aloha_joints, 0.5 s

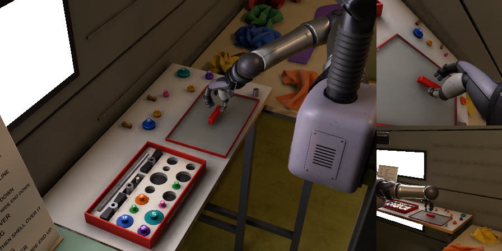R joints 120 80 50 139 47 71 -98, 417 -218 66, 0 0 -100, 97 -25 0, 28, tips 13 19 104, 20 60 105, 5 59 105, -9 34 55. Torso joints 809. Base. Camera -40 882 914, 35 -71 -61, -89 -45 0
[2.088, 1.390, 0.868, 2.419, 0.827, 1.231, -1.708, 0.35, 0.013, 0.019, 0.104, 0.020, 0.060, 0.105, 0.005, 0.059, 0.105, -0.009, 0.034, 0.055, 0.809, 0.000, 0.000, 0.000]

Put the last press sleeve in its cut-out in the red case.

[2.084, 1.984, 1.011, 2.343, 0.924, 1.172, -2.353, 0.35, 0.013, 0.019, 0.104, 0.020, 0.060, 0.105, 0.005, 0.059, 0.105, -0.009, 0.034, 0.054, 0.808, 0.000, 0.000, 0.000]
